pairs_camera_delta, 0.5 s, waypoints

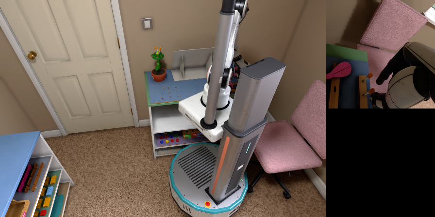R 621 -219 1563, 2 74 67, 92 25 -30, 9, tips 21 45 177, 22 87 179, 9 62 105, -14 57 94, -30 55 84. Base. Camera 1766, -4 -74 -67

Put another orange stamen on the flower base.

position x=+1 y=+19 z=+17 rotation rx=+0.1 ry=+0.0 rz=-0.1 grip=-1 thumb thumb_x=+0 thumb_y=+0 thumb_z=+0 index index_x=+0 index_y=+0 index_z=+0 middle middle_x=-1 middle_y=+0 middle_z=+0 little little_x=+0 little_y=+0 little_z=+0 | base forward=+0 left=+0 turn_left=+0.0
